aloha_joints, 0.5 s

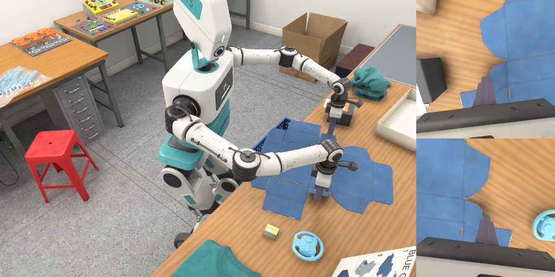R joints 83 24 -88 63 -94 86 -140, 584 -171 45, 0 2 -100, -2 -100 -2, 0. L joints 84 30 -90 63 -92 84 -148, 589 227 45, 0 -2 -100, -1 -100 2, 0. Torso joints 313. Base. Camera 517 -1008 1058, -31 67 -67, 93 37 -6
[1.472, 0.521, -1.576, 1.092, -1.606, 1.470, -2.581, 0.00, 1.452, 0.418, -1.538, 1.100, -1.647, 1.498, -2.438, 0.00, 0.313, 0.000, 0.000, 0.000]

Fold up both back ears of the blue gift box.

[1.490, 0.458, -1.528, 1.094, -1.550, 1.481, -2.527, 0.00, 1.472, 0.343, -1.489, 1.073, -1.597, 1.498, -2.404, 0.00, 0.313, 0.000, 0.000, 0.000]
